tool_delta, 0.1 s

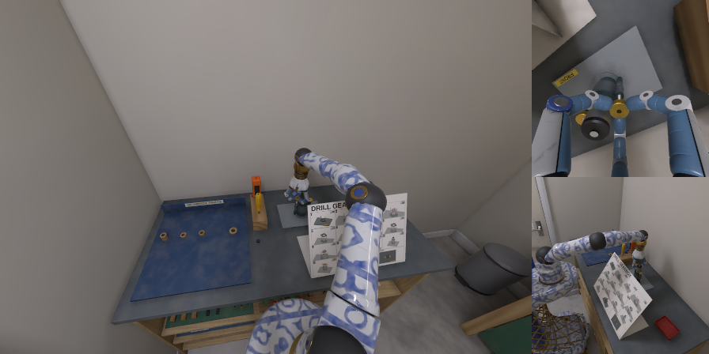R 156 636 637, 0 100 0, -61 0 79, 21, tips 0 -20 132, 16 8 132, -15 8 132. Base. Camera 753, 0 61 79, 100 0 0

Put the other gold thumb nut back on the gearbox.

R500500505500500500485t500504498i495497497m505497497 B500500500
